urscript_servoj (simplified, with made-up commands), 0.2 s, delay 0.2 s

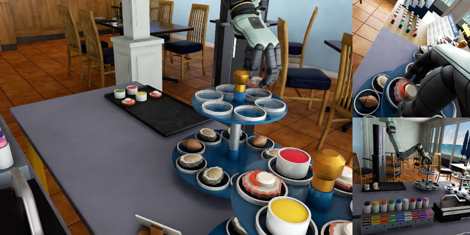R joints 27 30 92 25 -95 -37, 674 -191 271, -1 0 -100, 95 32 -1, 51, tips 19 20 148, 31 90 150, 8 91 150, -13 49 73. Torso joints 789. Base. Camera 1436 -491 517, -90 9 -43, 10 100 1
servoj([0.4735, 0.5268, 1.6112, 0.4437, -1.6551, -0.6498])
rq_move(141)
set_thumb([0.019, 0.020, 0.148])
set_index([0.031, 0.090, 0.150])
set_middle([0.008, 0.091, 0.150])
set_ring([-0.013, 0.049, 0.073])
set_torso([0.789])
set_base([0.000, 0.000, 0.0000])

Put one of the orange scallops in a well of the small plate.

servoj([0.4636, 0.5205, 1.5769, 0.4396, -1.6054, -0.6616])
rq_move(174)
set_thumb([0.019, 0.027, 0.148])
set_index([0.031, 0.087, 0.149])
set_middle([0.008, 0.087, 0.149])
set_base([0.000, 0.000, -0.0002])
